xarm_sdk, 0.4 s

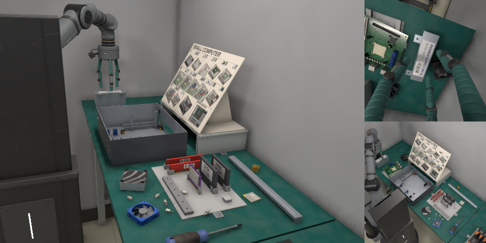R 595 -336 108, 0 0 -100, 50 87 0, 76. Base. Camera -900 -103 491, 86 -37 -35, -37 -93 5
arm.set_servo_cartesian([595.1, -336.2, 108.2, -179.9, -0.2, 150.3])
arm.set_gripper_position(505)
base.move(0.0, 0.0, 0.0)

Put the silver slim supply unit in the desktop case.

arm.set_servo_cartesian([597.5, -336.0, 84.6, -180.3, 0.4, 149.8])
base.move(-0.2, 0.0, 0.0)
